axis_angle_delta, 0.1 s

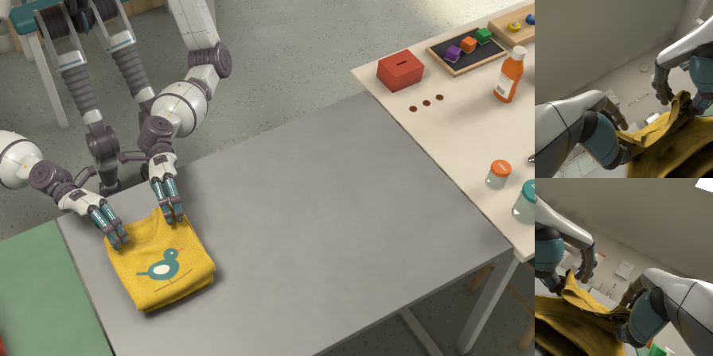R 761 -271 90, 81 15 -57, 56 12 82, 33, tips 21 31 153, 30 85 155, 6 85 154. L 768 -128 90, 80 -19 -57, -56 13 -82, 33, tips 21 -31 153, 30 -85 155, 6 -84 154. Base. Camera 1699 -428 1432, -53 33 -78, 54 84 -1

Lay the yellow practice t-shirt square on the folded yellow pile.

right position: 0.1 0.0 0.2; gripper: 4.4; thumb: 0.1 -0.7 0.0; index: 0.0 0.6 0.0; middle: 0.0 0.7 0.0
left position: 0.1 0.0 0.3; gripper: 4.4; thumb: 0.0 0.7 0.0; index: 0.0 -0.6 0.0; middle: 0.0 -0.7 0.0
base: 0.0 0.0 0.0
